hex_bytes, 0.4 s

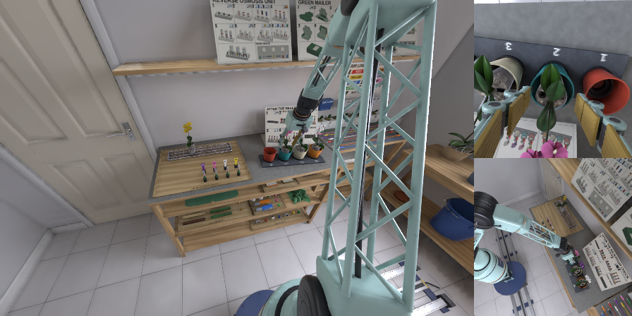R 331 600 850, -3 96 27, -100 0 -10, 78. Camera 744, 0 65 76, 100 0 0

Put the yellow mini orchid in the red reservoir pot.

705ACB4697EF7FB7C98EE
